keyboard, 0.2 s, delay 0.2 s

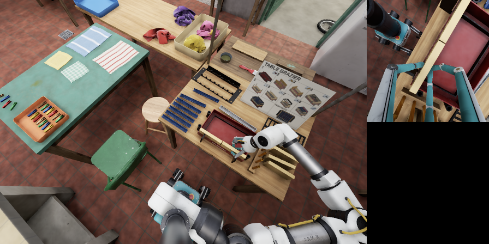R 291 885 217, -20 98 7, 56 5 82, 13, tips 0 -18 199, 4 10 196, -4 10 196. Base. Camera 971, -1 91 41, 100 1 0

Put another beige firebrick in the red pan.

> x3
